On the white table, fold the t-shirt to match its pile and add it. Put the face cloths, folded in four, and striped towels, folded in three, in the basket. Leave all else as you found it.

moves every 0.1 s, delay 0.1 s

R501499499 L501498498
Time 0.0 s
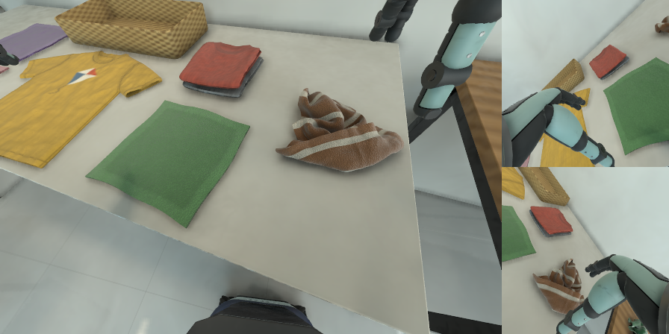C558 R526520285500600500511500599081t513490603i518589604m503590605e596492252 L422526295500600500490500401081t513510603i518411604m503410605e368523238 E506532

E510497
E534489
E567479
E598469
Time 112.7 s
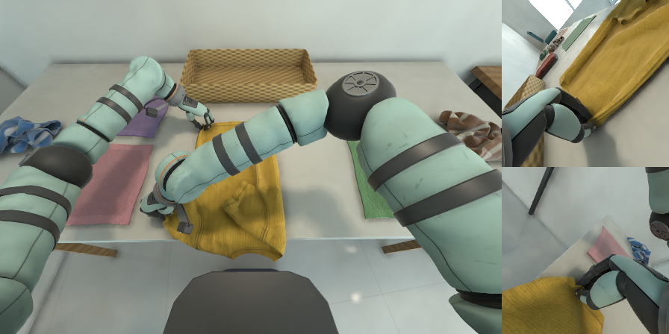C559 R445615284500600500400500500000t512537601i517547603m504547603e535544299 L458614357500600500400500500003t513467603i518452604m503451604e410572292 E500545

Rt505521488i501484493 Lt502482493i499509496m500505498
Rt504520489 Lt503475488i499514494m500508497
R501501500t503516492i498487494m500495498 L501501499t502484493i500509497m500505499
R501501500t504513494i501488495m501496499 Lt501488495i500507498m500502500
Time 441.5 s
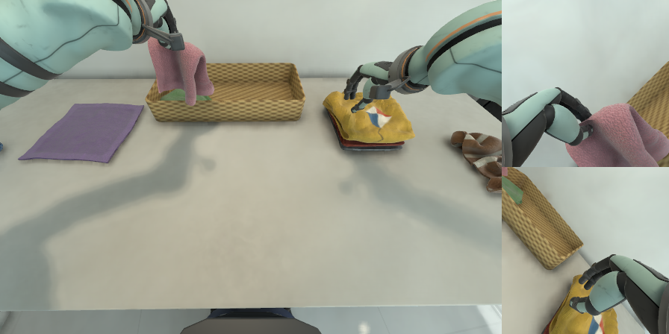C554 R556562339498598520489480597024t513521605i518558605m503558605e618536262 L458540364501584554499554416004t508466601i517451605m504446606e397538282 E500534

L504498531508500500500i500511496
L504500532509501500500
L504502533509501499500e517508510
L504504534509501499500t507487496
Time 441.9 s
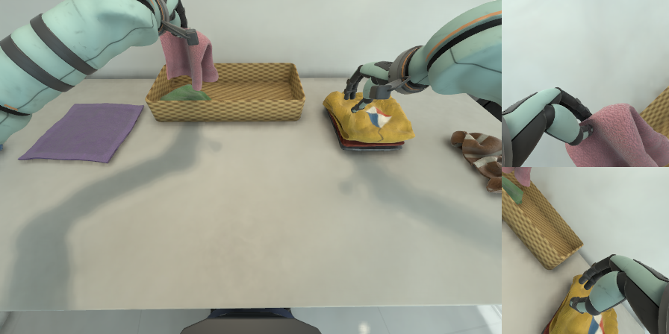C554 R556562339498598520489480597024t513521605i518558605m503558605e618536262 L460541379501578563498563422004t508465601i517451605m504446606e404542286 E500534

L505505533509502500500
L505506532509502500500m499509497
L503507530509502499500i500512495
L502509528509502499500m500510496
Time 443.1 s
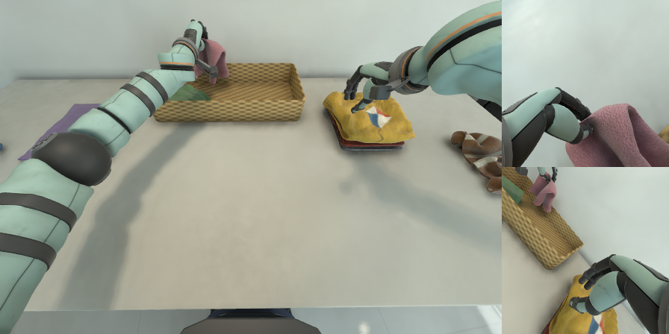C554 R556562339498598520489480597024t513521605i518558605m503558605e618536262 L463560412509555583494584446004t509465602i517450605m504446606e430558294 E500534

hold
hold
hold
hold
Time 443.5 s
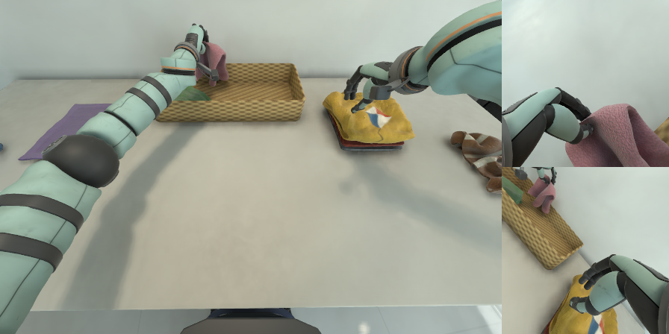C554 R556562339498598520489480597024t513521605i518558605m503558605e618536262 L463560412508554583494584446004t509465602i517450605m504446606e431559294 E500534

hold
L499496496
L499496495
hold
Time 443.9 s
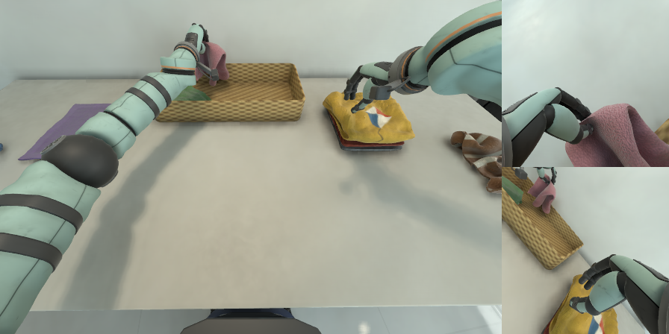C554 R556562339498598520489480597024t513521605i518558605m503558605e618536262 L463560412508554583494584446004t509465602i517450605m504446606e430559294 E500534

L499497496
hold
hold
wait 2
L498501498
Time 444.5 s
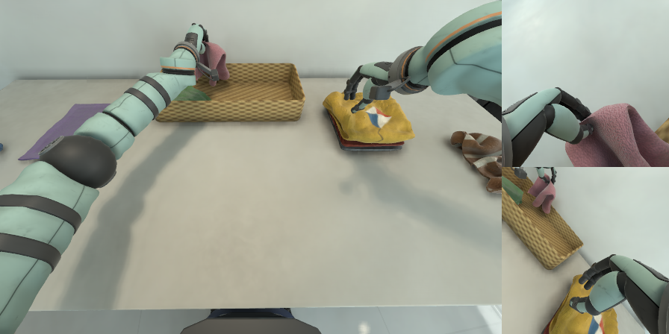C554 R556562339498598520489480597024t513521605i518558605m503558605e618536262 L463560411508554584494584446004t509465602i517450605m504446606e429559293 E500534

L498505498500501500500
L498509498499502500500
L497512498
L496509497497501500500
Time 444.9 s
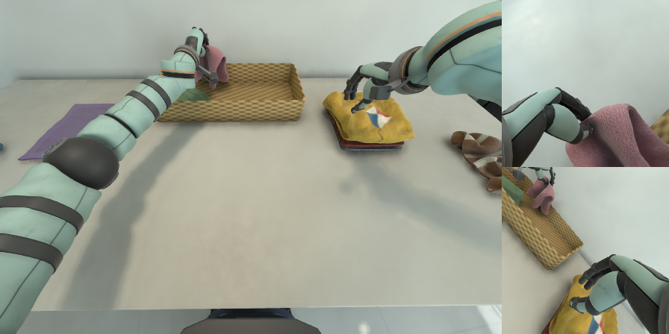C554 R556562339498598520489480597024t513521605i518558605m503558605e618536262 L463564412510555583493583445004t509465602i517450605m504446606e431561293 E500534

L495505497496502500500
L494500495495502500500
L494499492494502501500m500510496
L492498490493503501500
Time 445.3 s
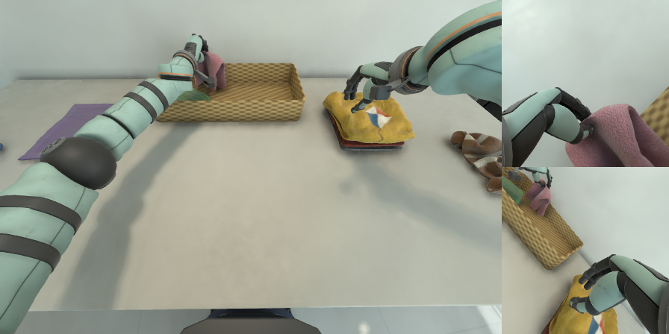C554 R556562339498598520489480597024t513521605i518558605m503558605e618536262 L461567411511561579491579440004t509465602i517450605m504446606e426557293 E500534

L491499490493503501500
L492499489493503501500
L492499488492502501500
L492500488492502501500
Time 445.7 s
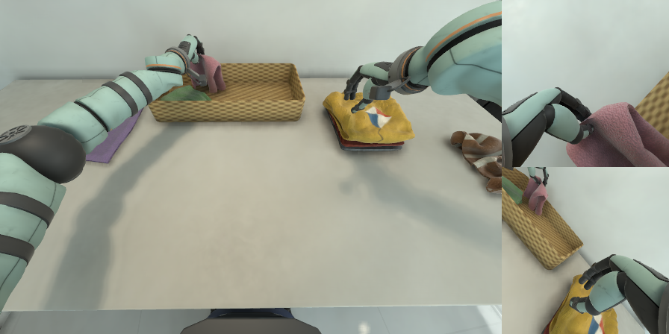C554 R556562339498598520489480597024t513521605i518558605m503558605e618536262 L458568407513569571487572432004t509465602i517450605m504446606e418550292 E500534

L492501489493503501500t506486495
L492501489493503502500m500510496
L492500490492502502500
L494500490492502502500e501474498
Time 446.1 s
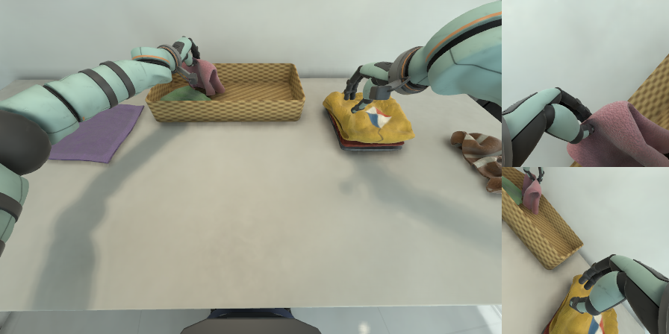C554 R556562339498598520489480597024t513521605i518558605m503558605e618536262 L454569403514577563483564425004t509466602i517450605m503447606e413541291 E500534

L494501489493502502500e503475499
L494502489493502502500e505476499
L494502489492502501500t505485494i499513495e508476499
L495504488492503502500e511476499
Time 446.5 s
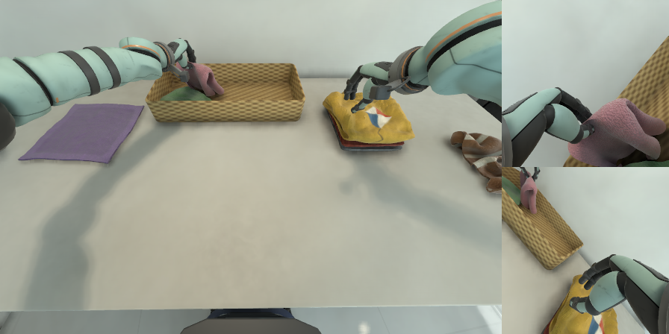C554 R556562339498598520489480597024t513521605i518558605m503558605e618536262 L452570400513583555479556420004t509466603i517451605m503447606e413533290 E500534

L493501489493502502500
L491500489494500502500
L493501488493501502500e494503499
L495503487492502501500
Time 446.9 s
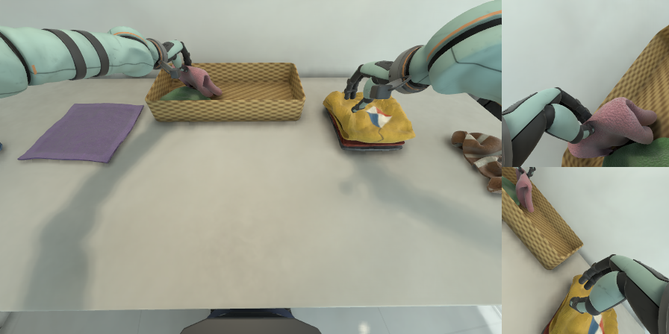C554 R556562339498598520489480597024t513521605i518558605m503558605e618536262 L448571396512589545476546415004t509467603i516451605m503448606e414524288 E500534

L495503487492503501500
L495503488493502502500t506484493
L495503489493502502500
L496502490493502502500
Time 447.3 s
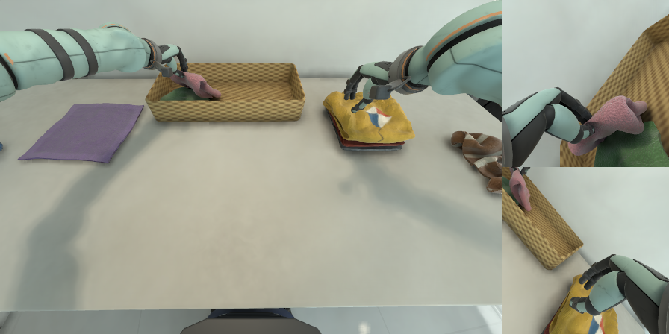C554 R556562339498598520489480597024t513521605i518558605m503558605e618536262 L446573392511593535472537411005t509467603i516451605m503448606e411526287 E500534

L495502490493502503500
L495503490493502503500
L495503490493501502500t505483493
L495503490493501502500
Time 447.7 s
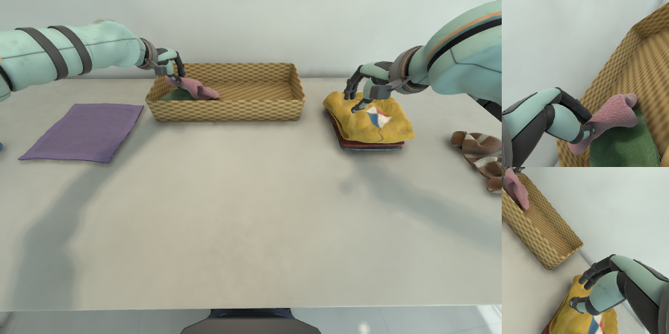C554 R556562339498598520489480597024t513521605i518558605m503558605e618536262 L443575388508597524468525409005t509468603i516452605m503449606e408527287 E500534

L496503490493502503500
L496504491493502503500
L496504491493502502500
L496503491493501502500
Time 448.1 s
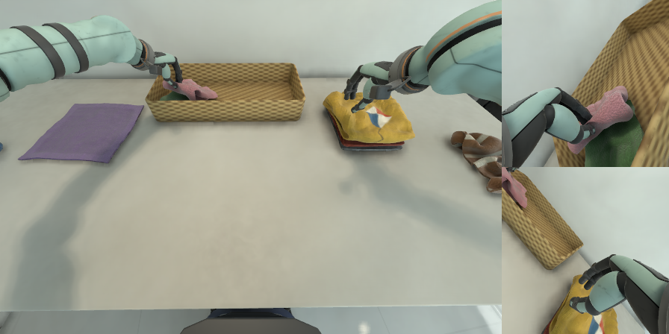C554 R556562339498598520489480597024t513521605i518558605m503558605e618536262 L441578384505599513464514408005t510468603i516452605m503449605e408528287 E500534

L496503492495501502500
L498502494496501502500t505482493
L498501495
L499499496499500501500
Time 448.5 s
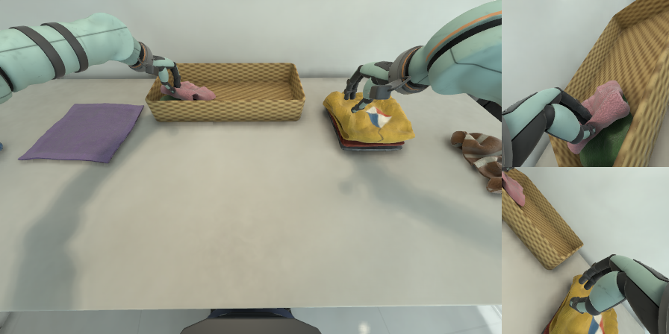C554 R556562339498598520489480597024t513521605i518558605m503558605e618536262 L440580381503600505463506407005t510468603i516452605m503449605e409529287 E500534

Li500512495
Lm501508497
hold
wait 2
L500499499
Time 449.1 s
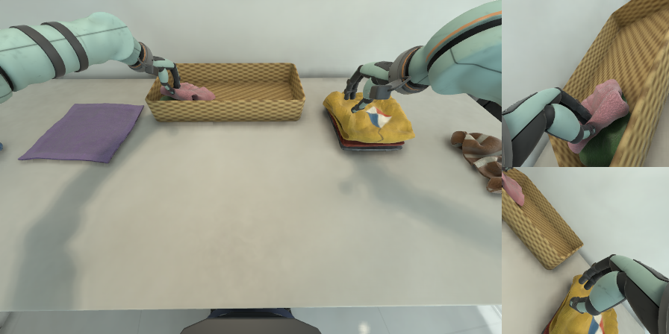C554 R556562339498598520489480597024t513521605i518558605m503558605e618536262 L440580381502600505463505407005t510468604i516452605m504449606e409528287 E500534

L501500499
L501499499
hold
hold
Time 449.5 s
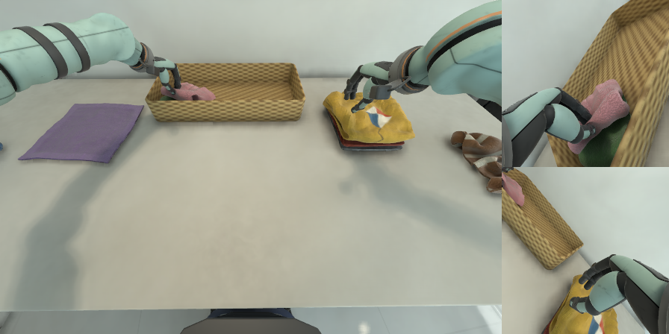C554 R556562339498598520489480597024t513521605i518558605m503558605e618536262 L440580381502600505463505407005t510468604i516452605m504449606e409529287 E500534

L498500496499501500500
L497501495497502500500
L497502495497502501500
L497502495497502502500
L497502494497502501500
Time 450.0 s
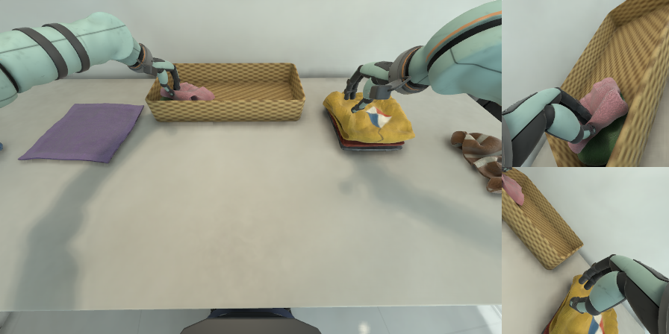C554 R556562339498598520489480597024t513521605i518558605m503558605e618536262 L439581380501600502460502408005t510468604i516452605m504449606e409530288 E500534

L497502494497502501500
hold
hold
L500498498
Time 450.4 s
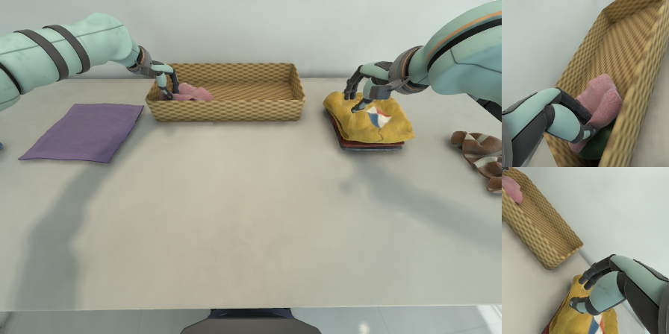C554 R556562339498598520489480597024t513521605i518558605m503558605e618536262 L438583379500600498458498409005t510468604i516452605m504449605e409531288 E500534

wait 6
L500497499501500500500t504486495i501509497m500506498
Lt503496499i501502499m499502499
L501497499t502503500i501497500m499499499
L501497499501499500500t502508500i500492500m500495499
L501497499t502504500i500496500m500499500
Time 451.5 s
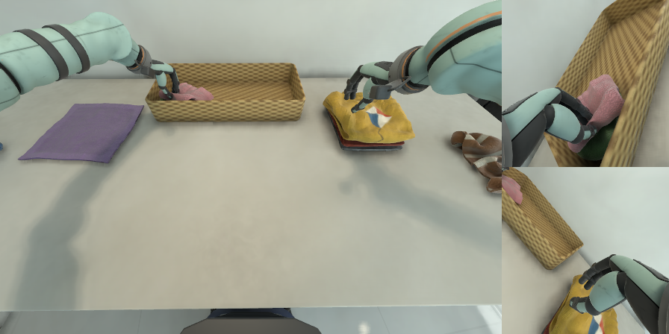C554 R556562339498598520489480597024t513521605i518558605m503558605e618536262 L438582379500600499458499409010t511472604i518449605m503448605e409530288 E500534

L500497499t502508500i500492500m500494500
L500497499t501504500i500497500m500497500
Lt500508500i500493500m500492500
L501498499501500499500
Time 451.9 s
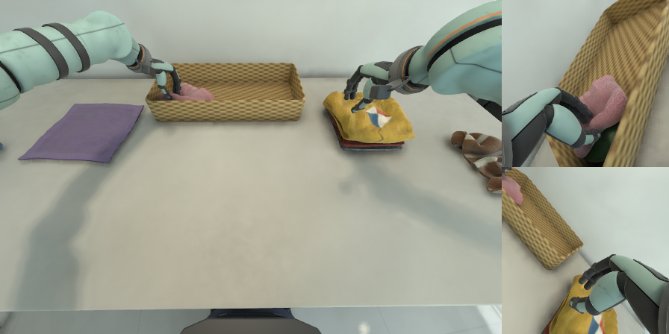C554 R556562339498598520489480597024t513521605i518558605m503558605e618536262 L438582380500600499459499409023t513479604i518442605m503443605e410530288 E500534

hold
L500498498
hold
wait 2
L500494498501499500500
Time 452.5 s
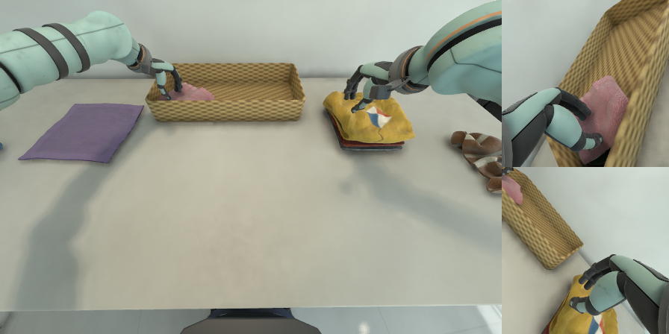C554 R556562339498598520489480597024t513521605i518558605m503558605e618536262 L439581380500600500459500409033t513484604i518438605m503438605e410530288 E500534

L500489498
L501484498502498500500
L501480498503497499500
L501478498504497499500
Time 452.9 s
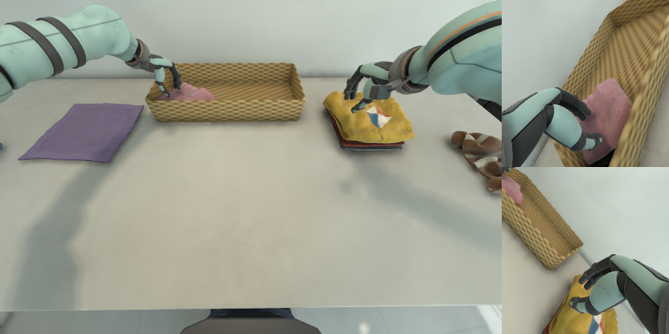C554 R556562339498598520489480597024t513521605i518558605m503558605e618536262 L439577380501600503461503408033t513484604i518438605m503438605e408527287 E500534

L502479498503497499500
L501483498502498499500
L501488498502499499500
hold
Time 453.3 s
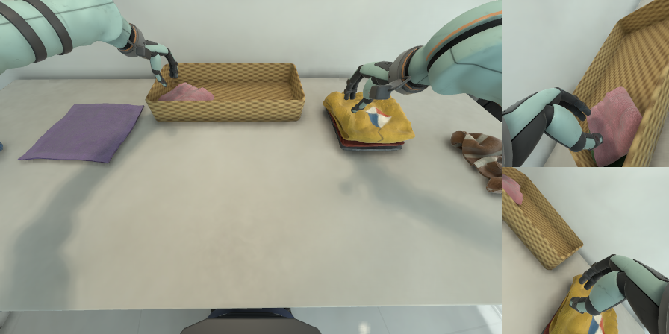C554 R556562339498598520489480597024t513521605i518558605m503558605e618536262 L439570380502600506464506407033t513484604i518438605m503438605e407524285 E500534

hold
hold
R494497500t500499500i500501500m500501500 L503493495501498500500e503493499
R487495502500501500500t500497500i500502500m500502500 L507488490501497500500t500501500i500499500m500499500
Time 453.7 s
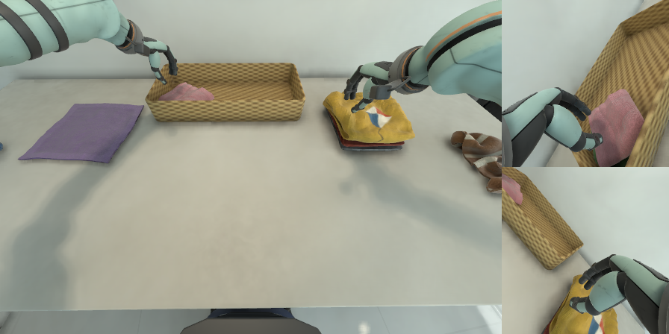C554 R556562339498598520489480597024t513521605i518558605m503558605e618536262 L440568380502600507465508407033t513484604i518438605m503438605e407523285 E500534

R481494504499503500500 L512482485502496499500
R475494506499503500500t500497500i500502500m500502500 L516480482502494499500t500502500i500498500m500498500
R472494508499503500500i500502500m500502500 L520483478502493499500
R472496508498503500500t500498500i500502500m500502500 L524490474502492499500
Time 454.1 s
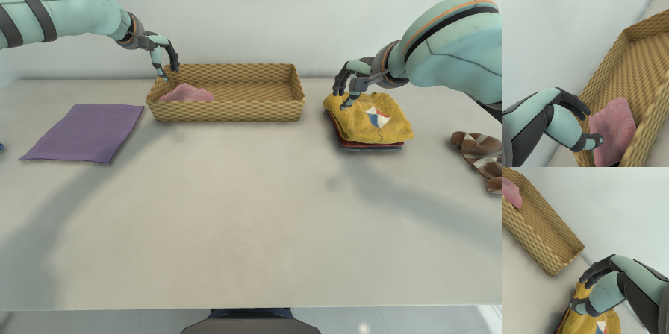C554 R546560342499598519493481598029t513518605i518560605m503560605e610536273 L446562374503599511473511404036t513485604i518436605m503436605e405512279 E500534

R473497507499503500500t500498500i500502500m500502500 L526494472502491499500
R475498506500503500500t500498500i500502500m500502500 L527497471501491500500t500501500i500499500m500499500e512478493
R477498505499502500500t500498500i500502500m500502500 L528498470500491500500e516478494
R479498505499502500500t500498500i500502500m500502500 L529498470500491499500
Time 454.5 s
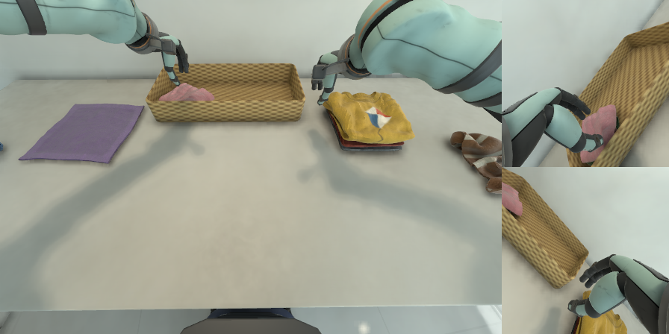C554 R536560345500599517497483599033t512516605i518562605m503562605e602535279 L456560364502599514484514402038t513486604i518436605m503435605e407503276 E500534

R483498504500502500500t500498500i500502500m500502500 L527498472501492499500e513490500
R487499503500502500500t500498500i500502500m500502500 L523499475500493500500e510496502
R491498502 L518499481500494500500
R494498501 L513499487500496500500
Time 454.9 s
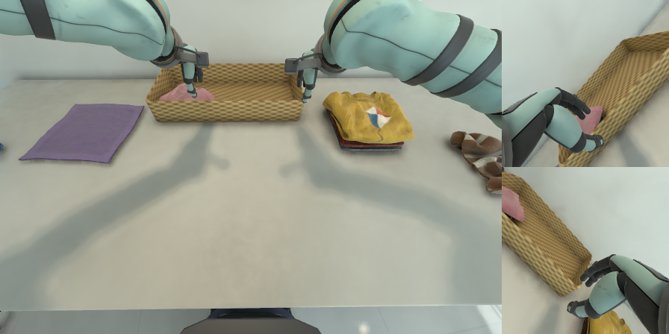C554 R528560348500599515500485599038t512514605i518565605m503565605e594535284 L467560352500599515496515401039t513486604i518435605m503435605e412497274 E500534

R497498500500500501500 L507498493
hold
R500499498500500500500
hold
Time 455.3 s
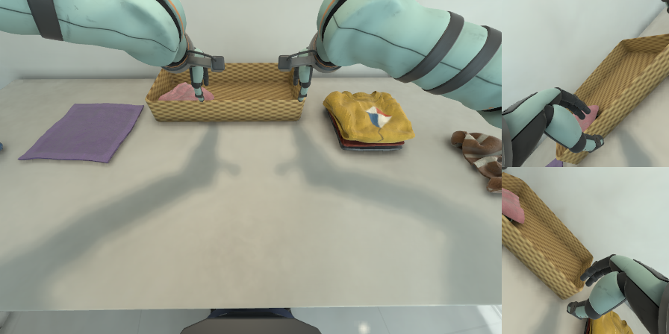C554 R527560348500599515500485599039t512514605i518565605m503566605e593535285 L471560348500599515499515401039t513486604i518435605m503435605e415495273 E500534

R500498499
hold
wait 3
B500502500
B499507500
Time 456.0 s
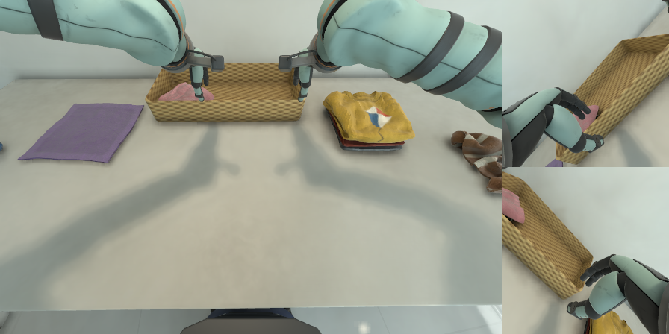C554 R527560348500599515500485599039t512514605i518565605m503566605e592535285 L471560349500599515499515401039t513486604i518435605m503435605e415495273 E500534

B498515500
B497523499
B497531499
B496539500
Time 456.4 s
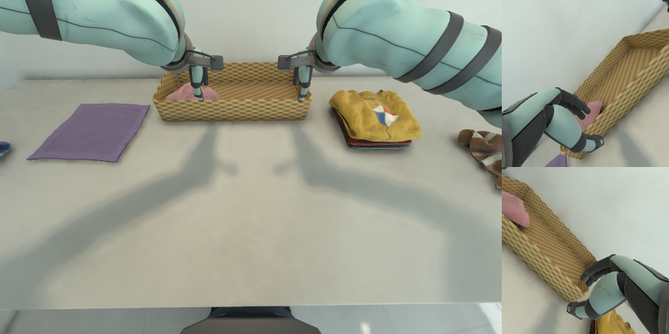C554 R526560348500599515500485599039t512514605i518565605m503566605e592535285 L470559348500599515499515401039t513486604i518435605m503435605e414495273 E500534

B495545500
B494551499
B494556499
B493560499
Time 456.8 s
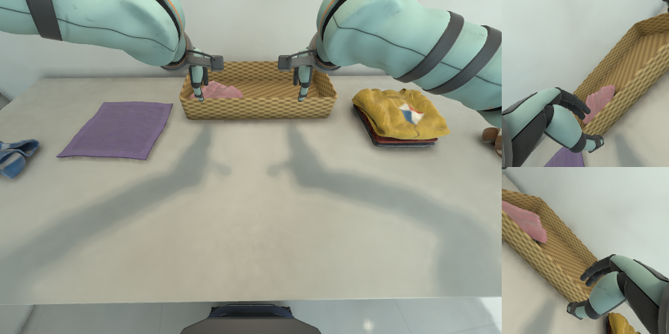C554 R527560348500599515500485599039t512514605i518565605m503566605e592535285 L470560348500599515499515401039t513486604i518435605m503435605e414495273 E500534

B492563499
L499499499 B492566499
B493568499
B492569499
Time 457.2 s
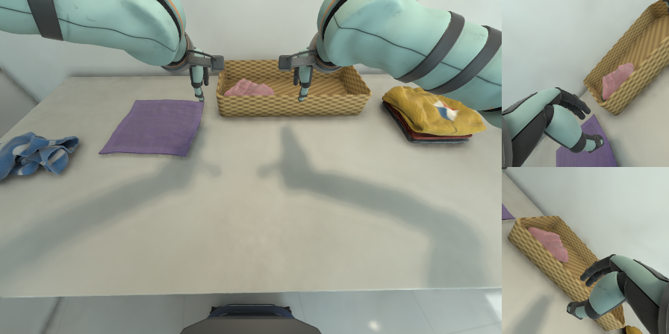C554 R527559348500599515500485599039t512514605i518565605m503566605e593535285 L471560349500599515499515401039t513486604i518435605m503435605e415495274 E500534

B492569499
B492568499
B493566499
B493562499
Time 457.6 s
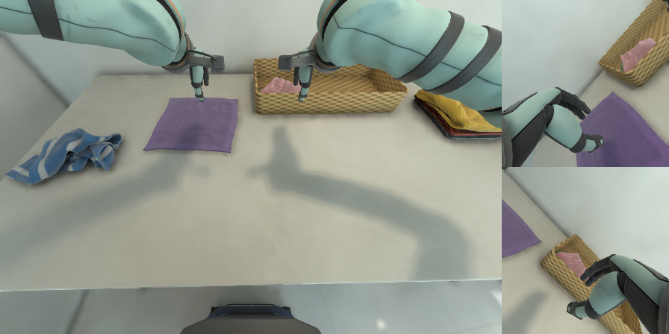C554 R527559348500599515500485599039t512514605i518565605m503566605e593535285 L471560349500599515499515401039t513486604i518435605m503435605e415495274 E500534

B493558499
B494554499
B495549500
B495543500
